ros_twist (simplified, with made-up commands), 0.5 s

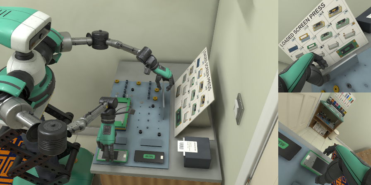R 457 -199 56, 0 0 -100, 0 -100 0, 81, tips 15 -1 125, 24 93 126, 6 95 125, -10 40 66, -22 39 59. L 674 175 122, -1 0 -100, -100 -5 1, 23, tips 15 -28 125, 24 -66 126, 6 -66 126, -10 -40 66, -22 -39 60. Base. Camera 680 -966 1080, -9 75 -66, 99 10 -2

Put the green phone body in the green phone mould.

right_twist: {linear: {x: 0.002, y: 0.000, z: -0.012}, angular: {x: 0.00, y: 0.00, z: 0.00}}
right_gripper: {position: 0.073}
right_thumb: {thumb_x: 0.000, thumb_y: 0.002, thumb_z: 0.000}
right_index: {index_x: 0.000, index_y: -0.003, index_z: 0.001}
right_middle: {middle_x: 0.000, middle_y: -0.005, middle_z: 0.000}
right_ring: {ring_x: -0.002, ring_y: 0.000, ring_z: 0.001}
right_little: {little_x: 0.000, little_y: 0.000, little_z: 0.000}
left_twist: {linear: {x: 0.000, y: 0.000, z: 0.000}, angular: {x: 0.00, y: 0.00, z: 0.00}}
left_gripper: {position: 0.023}
left_thumb: {thumb_x: 0.000, thumb_y: 0.000, thumb_z: 0.000}
left_index: {index_x: 0.000, index_y: 0.000, index_z: 0.000}
left_middle: {middle_x: 0.000, middle_y: 0.000, middle_z: 0.000}
left_ring: {ring_x: 0.000, ring_y: 0.000, ring_z: 0.000}
left_little: {little_x: 0.000, little_y: 0.000, little_z: 0.000}
cmd_vel: {linear: {x: 0.000, y: 0.000}, angular: {z: 0.000}}
